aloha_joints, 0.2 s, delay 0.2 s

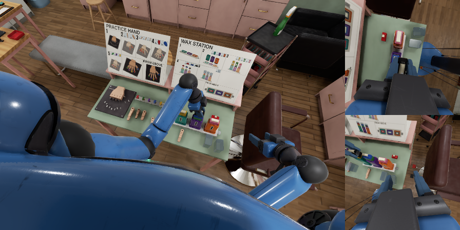R joints 32 -16 144 33 -99 -41, 395 -271 301, 62 25 -75, 38 -93 0, 60. L joints -19 13 105 24 -109 -61, 473 -12 231, 0 -40 -92, -100 1 0, 25. Torso joints 796. Base. Camera 90 20 902, 43 14 -89, 31 -95 0
[-0.338, 0.233, 1.836, 0.412, -1.899, -1.072, 0.26, 0.559, -0.279, 2.511, 0.577, -1.719, -0.709, 0.63, 0.796, 0.000, 0.000, 0.000]

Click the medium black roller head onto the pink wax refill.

[-0.500, 0.356, 1.589, 0.370, -1.720, -0.976, 0.00, 0.558, -0.280, 2.513, 0.577, -1.719, -0.708, 0.63, 0.796, 0.000, 0.000, 0.000]
